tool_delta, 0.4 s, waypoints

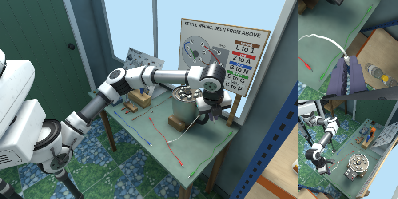R 237 462 478, 25 94 21, 97 -26 0, 7. Base. Camera 726, -3 60 80, 100 5 0

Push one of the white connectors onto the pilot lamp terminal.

R594522522498537538493
